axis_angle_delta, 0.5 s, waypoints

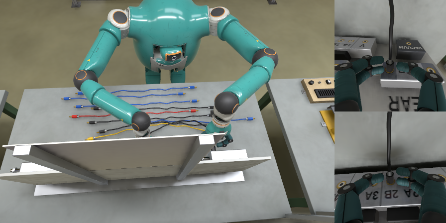R 644 -137 63, 36 1 -93, 2 100 2, 24, tips 0 -21 130, 12 20 131, -12 20 130. L 645 138 189, 33 0 -94, 1 100 0, 24, tips 0 21 129, 12 -20 130, -12 -20 131. Base. Camera 838 -82 931, -43 6 -90, 7 100 3

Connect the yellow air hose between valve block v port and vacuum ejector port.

right position: -2.7 -1.1 4.4; rotation: 0.01 -0.01 -1.00 4.5; gripper: 2.7; thumb: 0.0 -0.2 0.0; index: 0.0 0.2 0.0; middle: 0.0 0.2 0.0
left position: -2.7 0.2 4.1; rotation: -0.02 0.00 1.00 3.5; gripper: 2.7; thumb: 0.0 0.2 0.0; index: 0.0 -0.1 0.1; middle: 0.0 -0.2 0.0
base: 0.0 0.0 0.0
